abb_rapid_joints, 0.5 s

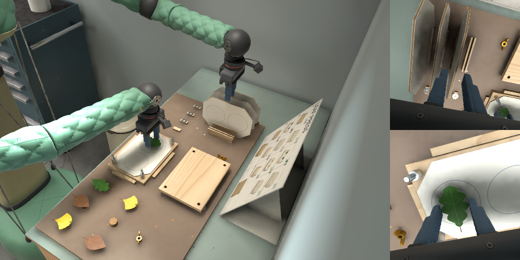R joints 52 8 -85 85 52 -86 77, 652 196 60, 0 0 -100, 0 -100 0, 43. L joints 41 43 -39 85 55 -97 24, 843 429 198, 0 0 -100, 1 -100 0, 24. Torso joints 933. Base. Camera 1178 -439 888, -35 64 -69, 86 51 3
T_ROB_R: MoveAbsJ [52.2,8.3,-85.1,85.3,52.4,-85.7,76.6], vmax, fine, tool0;
T_ROB_R: g_MoveTo 43.4;
T_ROB_L: MoveAbsJ [41.1,43.2,-39.1,84.6,55.0,-96.9,23.8], vmax, fine, tool0;
T_ROB_L: g_MoveTo 23.9;
Set_torso [932.6];
Set_base [0.0,0.0,0.0];

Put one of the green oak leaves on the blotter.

T_ROB_R: MoveAbsJ [52.1,8.4,-85.1,85.2,52.4,-85.6,76.5], vmax, fine, tool0;
T_ROB_R: g_MoveTo 39.5;
T_ROB_L: MoveAbsJ [41.1,43.1,-39.2,84.7,55.0,-97.0,24.0], vmax, fine, tool0;
